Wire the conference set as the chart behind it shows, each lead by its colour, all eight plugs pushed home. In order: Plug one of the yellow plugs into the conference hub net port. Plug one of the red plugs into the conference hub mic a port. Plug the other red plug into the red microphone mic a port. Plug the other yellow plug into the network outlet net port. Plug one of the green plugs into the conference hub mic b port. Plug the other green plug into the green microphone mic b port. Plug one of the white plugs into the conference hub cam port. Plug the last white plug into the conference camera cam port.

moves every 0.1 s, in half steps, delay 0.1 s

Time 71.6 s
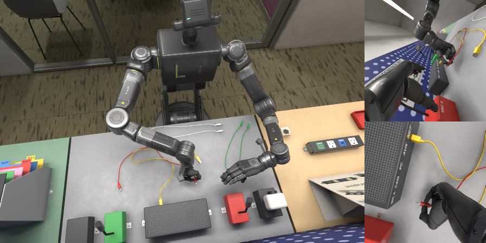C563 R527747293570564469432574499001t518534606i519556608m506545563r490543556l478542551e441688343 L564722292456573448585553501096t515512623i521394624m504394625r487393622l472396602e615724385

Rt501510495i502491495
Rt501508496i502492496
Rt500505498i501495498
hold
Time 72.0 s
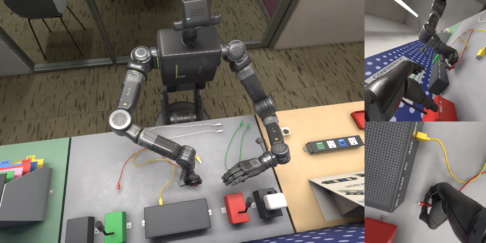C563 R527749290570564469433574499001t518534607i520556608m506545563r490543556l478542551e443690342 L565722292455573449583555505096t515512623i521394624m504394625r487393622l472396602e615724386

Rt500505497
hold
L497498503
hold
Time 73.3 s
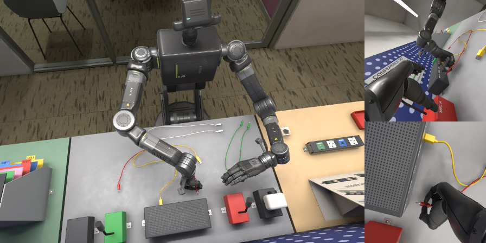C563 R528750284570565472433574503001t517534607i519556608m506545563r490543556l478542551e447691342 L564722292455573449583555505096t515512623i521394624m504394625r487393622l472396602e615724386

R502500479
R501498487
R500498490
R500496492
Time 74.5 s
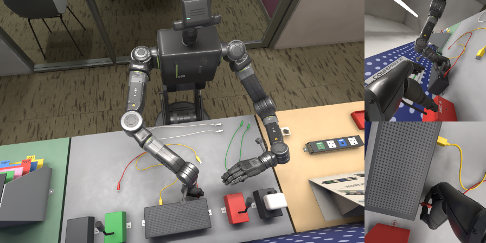C563 R529750277570566474433574505001t517534606i519556608m506545563r490543556l478542551e455691341 L564722292455573449583555505096t515512623i521394624m504394625r487393622l472396602e615724386

Rt503511494i502490494
hold
Rt501506497i500494497
Rt499500500i496499500
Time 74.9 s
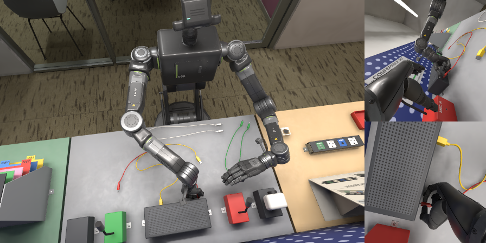C563 R529750277570566474433574505001t517535606i524556608m506545563r490543556l478542551e455691341 L564722292455573449583555505096t515512623i521394624m504394625r487393622l472396602e615724386

Rt500499500i496501500
Rt501498500i499502500
Rt501497499i500502499
Rt500497500i499503499
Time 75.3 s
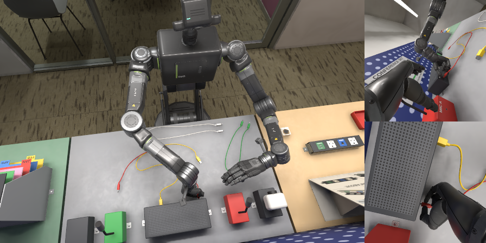C563 R529750277570566474433574505003t517533606i519558608m506545563r490543556l478542551e455691341 L564722292455573449583555505096t515512623i521394624m504394625r487393622l472396602e615724386

Rt500497500i499504500
Rt500499500i499505500m500499505r500499502l500500502
Rm500499506r500498506l501498505
Rm500500507r500498504l501496505
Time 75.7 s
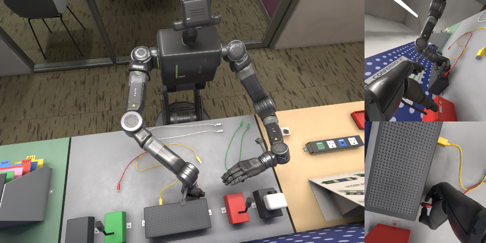C563 R529750277570566474433574505008t517530606i518562608m506544565r490543557l478542552e455691341 L564722292455573449583555505096t515512623i521394624m504394625r487393622l472396602e615724386

R499498506m500500506r500498506l501498505
R499498515m500500505r500499505l500500503
R498500521l500500503
R496498521t501500501m500500502
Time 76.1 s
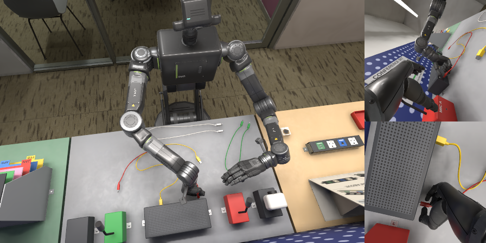C563 R529750278570566474433574505008t517530606i518564608m506544573r490540564l478540558e455691341 L564722292455573449583555505096t515512623i521394624m504394625r487393622l472396602e615724386

R494498520r500500501
R494498520
R496498517
hold
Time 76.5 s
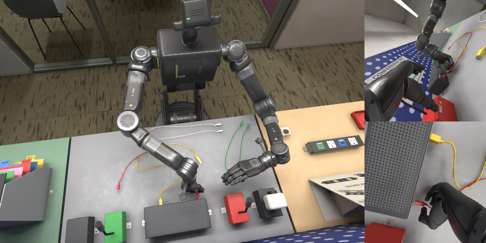C563 R528750282570566474433574505009t518530607i518564608m506544574r490540566l478539559e451691341 L564722292455573449583555505096t515512623i521394624m504394625r487393622l472396602e615724386

hold
hold
Rt500503500i500497500
Rt500505500i500495500
hold
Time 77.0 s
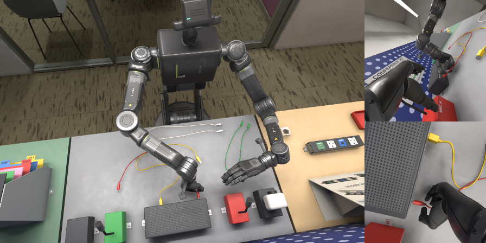C563 R528750282570566474433574505006t518532607i518562608m506544574r490540566l478539559e450691341 L564722292455573449583555505096t515512623i521394624m504394625r487393622l472396602e615724386

R500498500i501495500
Ri501495500
Rt500501500i501495500
Rt500502500i500495500
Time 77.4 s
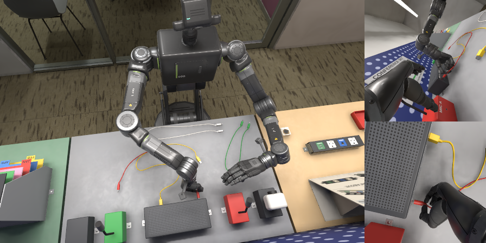C563 R528750282570566474433574505000t518535607i519556608m506544574r490540566l478539559e451691341 L564722292455573449583555505096t515512623i521394624m504394625r487393622l472396602e615724386

Rt500500499i500498499
Rt501506496i501494496m500500498r500500498l501500498
Rt501511494i502490494m500500497r500500497
Rt501512493i502489494m500500497l501501497
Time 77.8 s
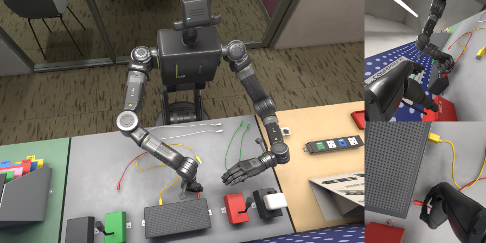C563 R528750282570566474433574505000t518535607i519554607m507544573r490540565l479539558e451691341 L564722292455573449583555505096t515512623i521394624m504394625r487393622l472396602e615724386

Ri502491495m500500497r500500497
R498496500t501508495i501494497m500500497r500500497l501500498
Rt501505497i501496499m500500497l500500498
R498496498m500500497r500500497l500500498
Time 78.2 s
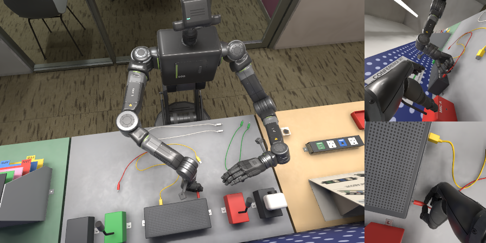C563 R528750282570566474433574505000t517536607i519552606m507544569r490540561l479540556e451691341 L564722292455573449583555505096t515512623i521394624m504394625r487393622l472396602e615724386

Rm500500497l500500498
R500498498t501507497m500500497r500501497l500501498
Rt501508496i500494497m500500497l500501498
Rt502509495
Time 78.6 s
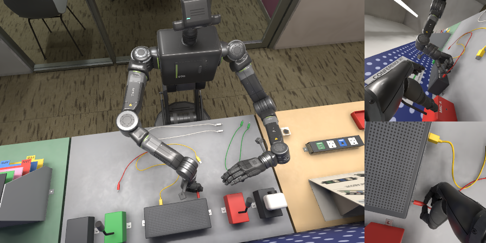C563 R528750282570566474433574505000t517536607i520552607m507544565r490541558l479540553e451691341 L564722292455573449583555505096t515512623i521394624m504394625r487393622l472396602e615724386

Rt502510495i501492496m500501498r499501499l500501499
Rt502511494i502491495l500501499
Rt502512493r500501499
R497496497r500501499
R499498494i502490495
R500498492r500501499
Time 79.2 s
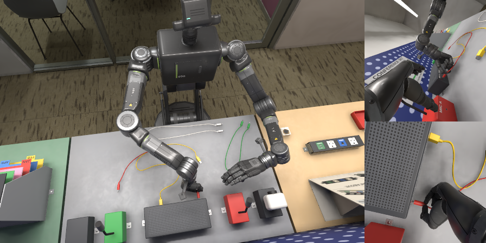C563 R528750282570566474433574505000t516536607i519552607m507545563r490542556l478542551e451691341 L564722292455573449583555505096t515512623i521394624m504394625r487393622l472396602e615724386

R500498490
R499496488
R499496486
R501496484
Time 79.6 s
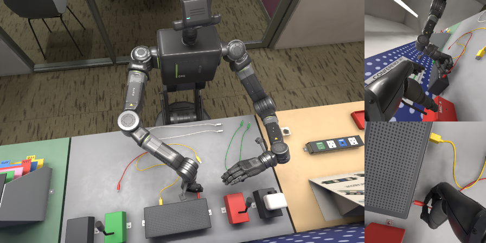C563 R529750282570566474432574505000t516536607i519552607m507545563r490543556l478542551e452691341 L564722292455573449583555505096t515512623i521394624m504394625r487393622l472396602e615724386

R501496484
R501498487
R500496490
hold
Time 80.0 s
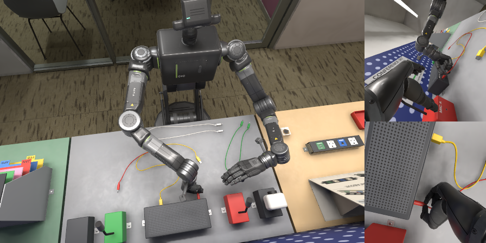C563 R529750280570566474432574505000t516536606i519552607m507545563r490543556l478542551e453692341 L564722292455573449583555505096t515512623i521394624m504394625r487393622l472396602e615724386

hold
R498496492
R499498496
R498498500
R498498502
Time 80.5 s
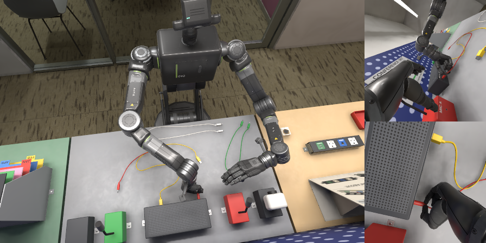C563 R529750280570566474433574505000t516536606i519552607m507545563r490543556l478542551e453692341 L564722292455573449583555505096t515512623i521394624m504394625r487393622l472396602e615724386

R498498502
hold
hold
Rt502511494i501492495m500500501r500500501
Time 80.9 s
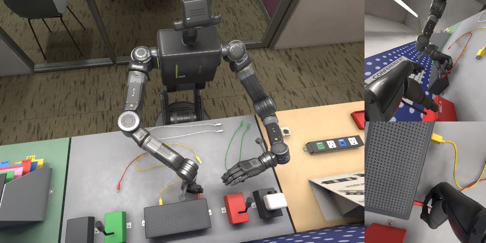C563 R529750281570566474433574505000t516536606i519552607m507545563r490543556l478542551e452692341 L564722292455573449583555505096t515512623i521394624m504394625r487393622l472396602e615724386

Rt502504497i500500498m500498503r500499504l501498502
Rt501497499i498508500m500499509r500498509l500499504
Rt499494501i496511500m500501508r500499506l500498505
Rt500493502i498511501m500500506
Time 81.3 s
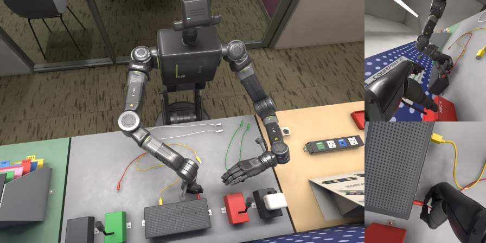C563 R529750281570566474433574505000t517535606i519556607m507543569r490541562l478540554e452692341 L564722292455573449583555505096t515512623i521394624m504394625r487393622l472396602e615724386

Rt501495501i499506501m499500504r500500502l500500502
Rt500499500i499502501r500499503l501500502
Rt500500499
R495494505i500499500l500500502
R490490508l500500502
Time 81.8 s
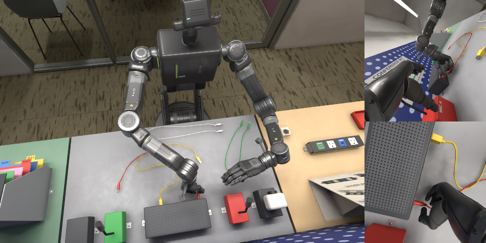C563 R529750281570566474433574505009t517530607i518565608m506543574r490540566l479539558e452692341 L564722292455573449583555505096t515512623i521394624m504394625r487393622l472396602e615724386

R479480515
R466470522
R446464524499498504500
R421468521497498513500
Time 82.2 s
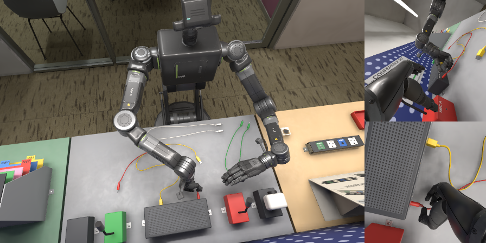C563 R525747283570566474433574505009t517530606i518564608m506543574r490540566l479539560e447690342 L564722292455573449583555505096t515512623i521394624m504394625r487393622l472396602e615724386

R399478517494498522500
R388486514493498526500
R386492510492496530500
R383492508493496532500
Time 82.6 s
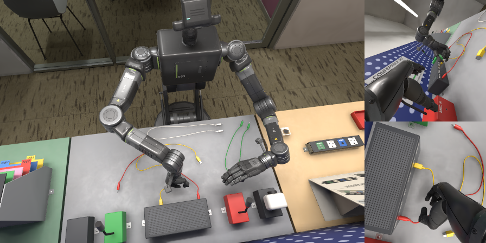C563 R507743286562573472424565502009t517530606i518564608m506543574r490540566l479539560e434685344 L564722292455573449583555505096t515512623i521394624m504394625r487393622l472396602e615724386

R383494508493496532500
R383492508493498532500e446476526
R384494510493498532500e449476527
R384492510492498530500
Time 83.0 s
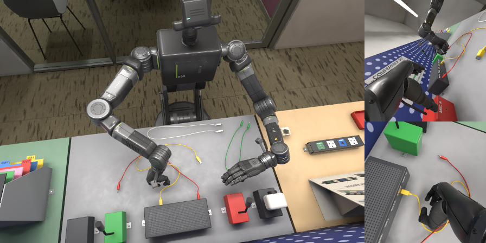C563 R487743287548582470413550497009t517530606i518564608m506543574r490540566l479539560e422681349 L564722292455573449583555505096t515512623i521394624m504394625r487393622l472396602e615724386

R384494510492498530500
R383494508493498532500
R385494508493498532500
R385494508493496532500
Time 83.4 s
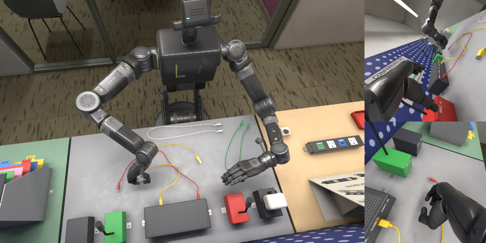C563 R460742289528589465404528493009t517530606i518564608m506543574r490540566l479539560e411678356 L564722292455573449583555505096t515512623i521394624m504394625r487393622l472396602e615724386

R386500510492496530500
R390512511492498530500
R416530508493498524500
R454550506
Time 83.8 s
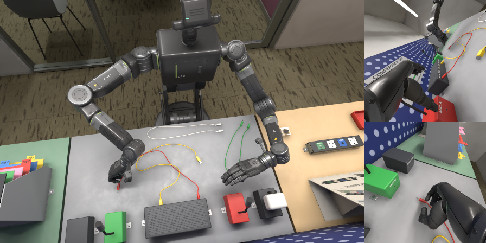C563 R436743290510591461401507490009t517530606i518564608m506543574r490540566l479539560e402678364 L564722292455573449583555505096t515512623i521394624m504394625r487393622l472396602e615724386

R486548503497500505500e505514495
R498528502
hold
hold
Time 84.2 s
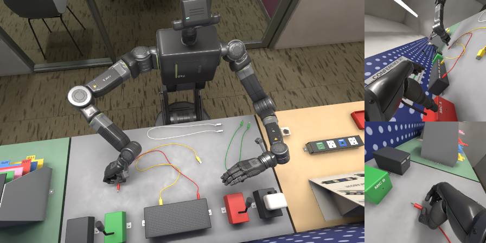C563 R430751290505591459401501489009t517530606i518564608m506543574r490540566l479539560e401681364 L564722292455573449583555505096t515512623i521394624m504394625r487393622l472396602e615724386

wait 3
R502498502
hold
R502498502
R502496502
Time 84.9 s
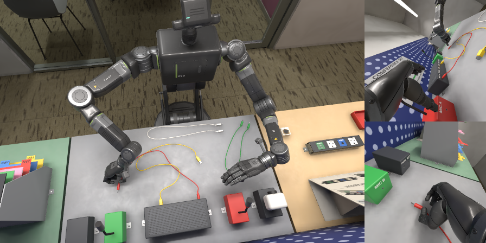C563 R430751290505591459401501489009t517530606i518564608m506543574r490540566l479539560e401681364 L564722292455573449583555505096t515512623i521394624m504394625r487393622l472396602e615724386

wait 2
R503508485500510502500
R504520471500516502500
R507532474502514502500
R504532489
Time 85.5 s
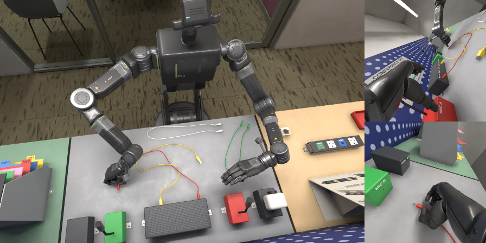C563 R431753287502591459400500495009t517530606i518564608m506543574r490540566l479539560e404682361 L564722292455573449584555505096t515512623i521394624m504394625r487393622l472396602e615724386

R500526500500502500500
R499516504
R501508504
hold
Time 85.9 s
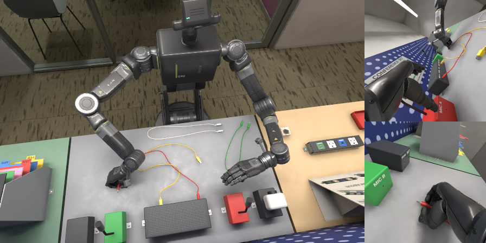C563 R431759286501592460400500498009t517530606i518564608m506543574r490540566l479539560e407685359 L564722292455573449583555505096t515512623i521394624m504394625r487393622l472396602e615724386

hold
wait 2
Rt500504500i500495500
hold
Rt500504500i500495500
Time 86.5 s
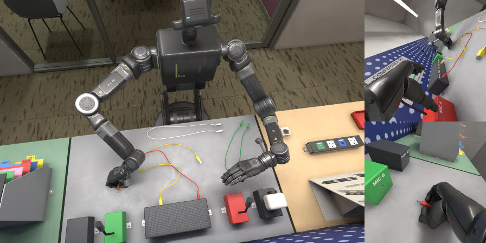C563 R431759286501591460400500498009t517530606i518564608m506543574r490540566l479539560e407685359 L564722292455573449583555505096t515512623i521394624m504394625r487393622l472396602e615724386

Ri501495500
Rt500502500i501495500
Rt500498500i500499500
Rt500502498i500497497m500500499r500500499l500500499
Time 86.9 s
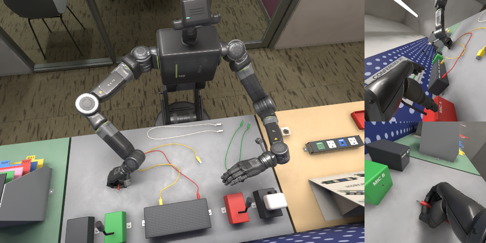C563 R431759286501591460400500498002t518534606i519558608m506543574r490540566l479539560e407685359 L564722292455573449583555505096t515512623i521394624m504394625r487393622l472396602e615724386

Rt501506496i501494495m501500497r500500497l500500497
Rt501510495i502491495l501500497
Rt501507497i501494497m500500497r500500497
Rt500504499i500496499m500500497r500500497l501501498
